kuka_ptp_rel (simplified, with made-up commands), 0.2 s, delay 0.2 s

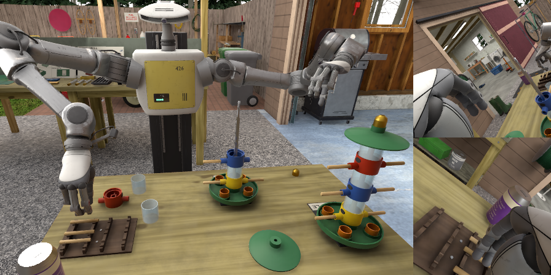R joints 100 69 -123 119 40 -46 103, 655 -267 74, 0 0 -100, 100 -7 0, 21, tips 15 32 134, 25 69 136, 7 69 135, -11 43 71. L joints 14 78 22 106 123 -69 -30, 552 433 313, 30 -40 -87, -51 70 -50, 66, tips 12 -10 134, 25 -92 136, 7 -92 135, -11 -44 72. Torso joints 574. Base. Camera 1238 -66 513, -89 19 -41, 20 98 1

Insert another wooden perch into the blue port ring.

R: PTP_REL {A1 0.01, A2 0.23, A3 0.05, A4 -0.02, A5 0.15, A6 0.12, A7 -0.31}
R: GRIP(21.5)
L: PTP_REL {A1 0.13, A2 0.09, A3 -0.05, A4 0.00, A5 0.02, A6 0.00, A7 0.10}
L: GRIP(66.2)
SET_torso({t1 -0.9})
